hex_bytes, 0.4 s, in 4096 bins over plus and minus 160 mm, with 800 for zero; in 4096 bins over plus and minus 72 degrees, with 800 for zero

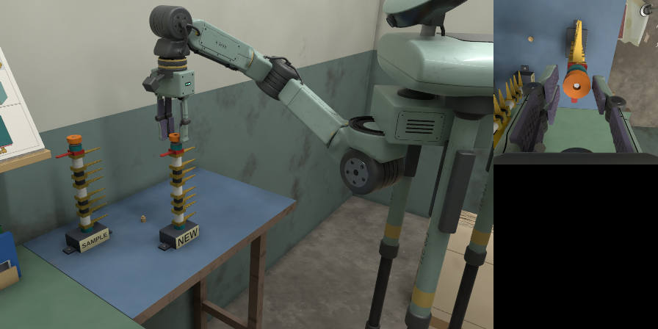R -159 316 936, 0 100 0, 85 0 -52, 39. Base. Camera 608, 1 39 92, 100 -3 0

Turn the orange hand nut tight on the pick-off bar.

8027FC7F97FD8012D3ABE800800800
